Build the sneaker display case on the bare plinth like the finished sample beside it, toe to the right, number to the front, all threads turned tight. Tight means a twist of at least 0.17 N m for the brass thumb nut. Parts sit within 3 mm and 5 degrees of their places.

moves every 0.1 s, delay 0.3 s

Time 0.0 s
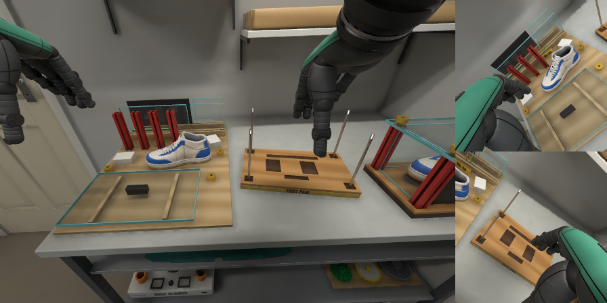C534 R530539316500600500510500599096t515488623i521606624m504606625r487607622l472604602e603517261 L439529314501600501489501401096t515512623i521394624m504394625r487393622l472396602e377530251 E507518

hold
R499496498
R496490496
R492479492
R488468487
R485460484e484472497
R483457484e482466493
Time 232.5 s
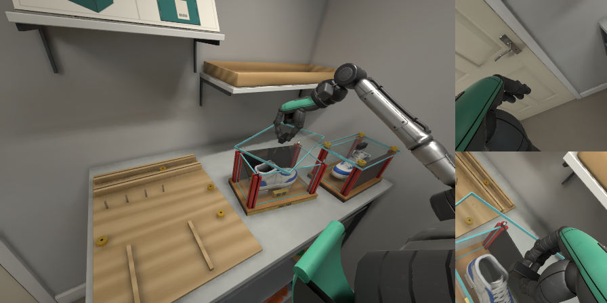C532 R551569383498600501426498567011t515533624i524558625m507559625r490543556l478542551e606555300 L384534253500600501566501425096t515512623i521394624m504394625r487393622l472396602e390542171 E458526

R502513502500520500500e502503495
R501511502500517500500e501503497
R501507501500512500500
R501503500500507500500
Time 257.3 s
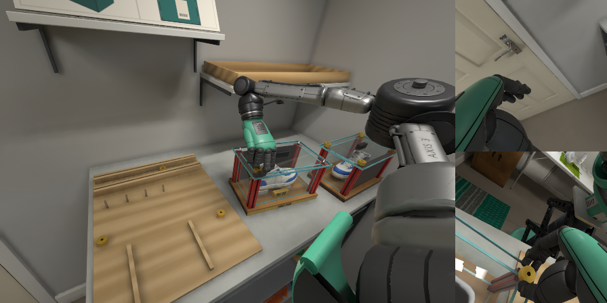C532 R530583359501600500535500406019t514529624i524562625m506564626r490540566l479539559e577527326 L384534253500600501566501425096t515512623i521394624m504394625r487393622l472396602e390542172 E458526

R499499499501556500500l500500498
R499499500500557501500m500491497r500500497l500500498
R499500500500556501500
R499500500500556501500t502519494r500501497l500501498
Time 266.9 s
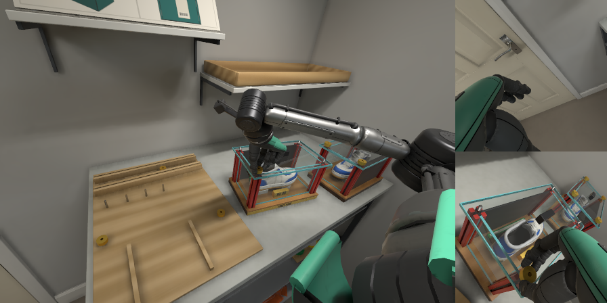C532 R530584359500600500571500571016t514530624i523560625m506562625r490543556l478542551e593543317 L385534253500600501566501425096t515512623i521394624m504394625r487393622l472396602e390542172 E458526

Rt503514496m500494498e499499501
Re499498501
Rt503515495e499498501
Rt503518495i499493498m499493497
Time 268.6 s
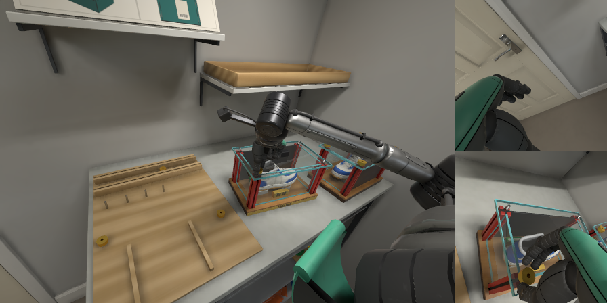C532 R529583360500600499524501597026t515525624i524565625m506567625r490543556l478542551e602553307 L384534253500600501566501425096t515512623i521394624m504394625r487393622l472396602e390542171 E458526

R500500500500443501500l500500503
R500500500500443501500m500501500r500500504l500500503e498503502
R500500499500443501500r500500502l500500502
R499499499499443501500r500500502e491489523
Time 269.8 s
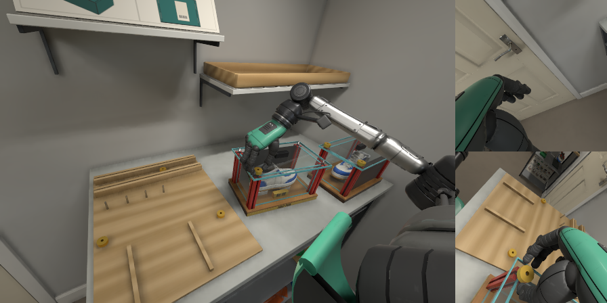C531 R530584359501600500414501449028t515525625i524568625m506569625r490541566l479540559e599550311 L384534253500600501566501425096t515512623i521394624m504394625r487393622l472396602e390542171 E458526

R500501500500444499500
R500501500500448499500e471477514
R500501500500453500500e477473508
R501500500500462500500e483473503
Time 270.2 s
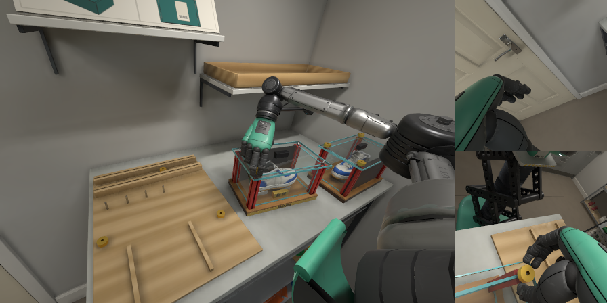C531 R530584359500600500474500404028t515525625i524568625m506569625r490541566l478539560e586537322 L384535253500600501567501425096t515512623i521394624m504394625r487393622l472396602e390542171 E458526

R501500500500478500500
hold
hold
hold
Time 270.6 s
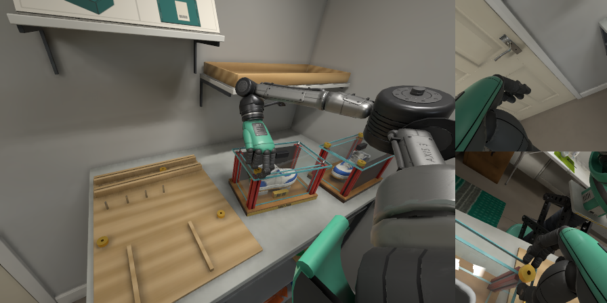C531 R530584359501600500538500407028t515525625i524568625m506569625r490541566l478539560e577528326 L384535253500600501566501425096t515512623i521394624m504394625r487393622l472396602e390542171 E458526

hold
R500499499500501499500t500505500i500496500m500496500
Rt500506500
Ri500496500m500496500
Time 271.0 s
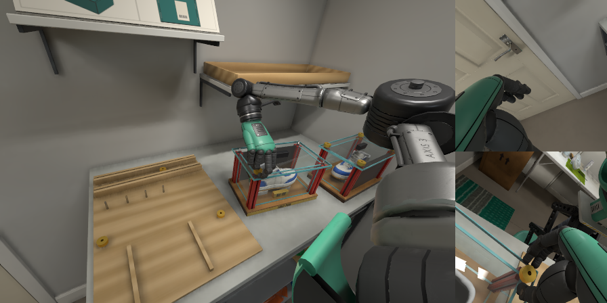C531 R530584359501600500544500410028t515525625i524568625m506569625r490541566l478539560e576527326 L384534253500600501566501425096t515512623i521394624m504394625r487393622l472396602e390542171 E458526

R500500500501502500500i500496500m500496500
R500500500501506500500t500500499i500496500m500496500
R500500499500513500500i500496500m500501500
R500500499500529500500t501509498i499498499m500497499r500500499l500500499e513519498
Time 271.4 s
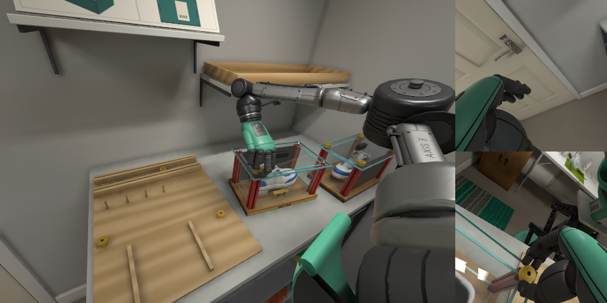C531 R530584359502600500543499410021t515529625i524564625m506565625r490541566l478539560e576526326 L384534253500600501566501425096t515512623i521394624m504394625r487393622l472396602e390542171 E458526

R500500500500546501500t502517495i499495498m500494497r500500497l501500497
R501501500500556501500t502515497i499496498m500495498
R500500499500558501500t503515496i499494498m500496498r500500497l501501497
R500500499500558500500t504516496i499492498m499494498r500500497l501501497
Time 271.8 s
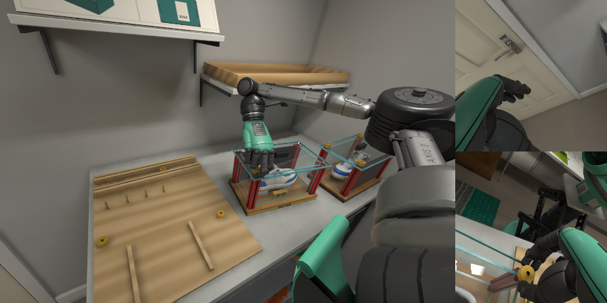C531 R530584359502600501517500401019t514529624i524562625m506563625r490540566l478539559e578529326 L384535253500600501566501425096t515512623i521394624m504394625r487393622l472396602e390542171 E458526

R500500499500558500500t504518494i498491497m499493497
R499500499501558500500t505520493i498490497m499492497r500500497l500500498
R499500499501558501500t505521493r500500497l500500498
R499500499501558501500l500500498
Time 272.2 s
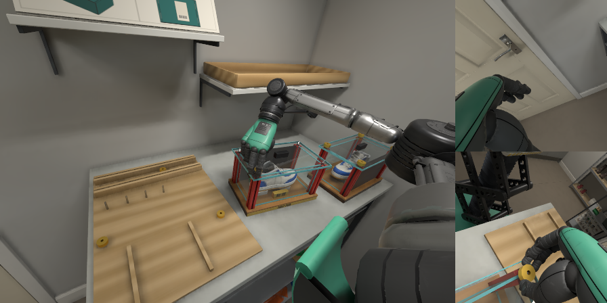C531 R530584359502600500441501419017t513531624i524563625m506563624r490540562l479540555e590540320 L384535253500600501566501425096t515512623i521394624m504394625r487393622l472396602e390542171 E458526

R499500499501558501500r500501497l500501498
R498500499501558501500e517528464
R498500500501558501500
R498500500501558500500e509512477
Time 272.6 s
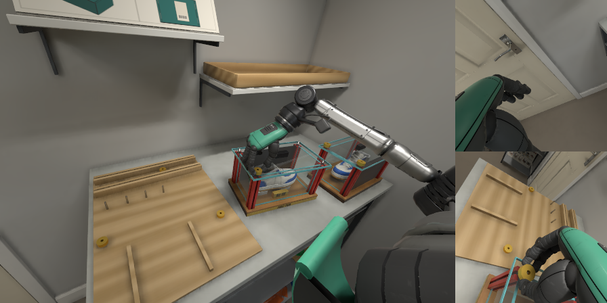C531 R530584359502600499401502485016t514531624i523563625m505562624r490540559l479540553e602554306 L384535253500600501566501425096t515512623i521394624m504394625r487393622l472396602e390542171 E458526

R498500500501558500500r499501499l500501499
R498500501501558500500e502499497
R498500501502555500500
R498499501502543500500
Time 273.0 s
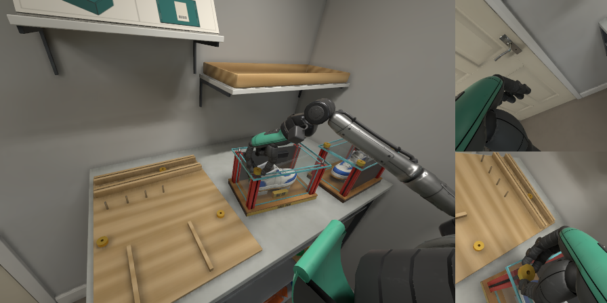C531 R530584359501600499421502561016t514531624i523563625m505561624r490541557l479541552e608562294 L384534253500600501566501425096t515512623i521394624m504394625r487393622l472396602e390542171 E458526

R498500501501529500500
R498500502501521500500
R498500502501519499500
R498499502500519499500
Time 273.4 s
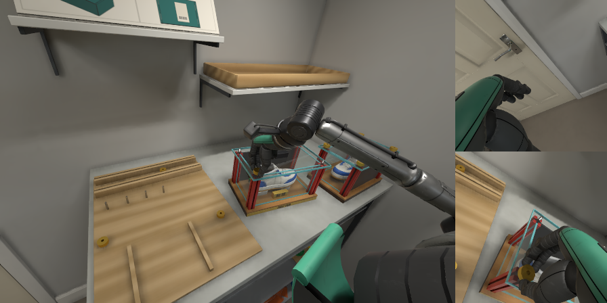C531 R529585359500600500476500597016t514531624i523563625m505561624r490542556l478542551e608559295 L384535253500600501566501425096t515512623i521394624m504394625r487393622l472396602e390542171 E458526

R498500502500521499500e489491520
R499500502500534500500
R499500502501545500500
R499500502501537499500
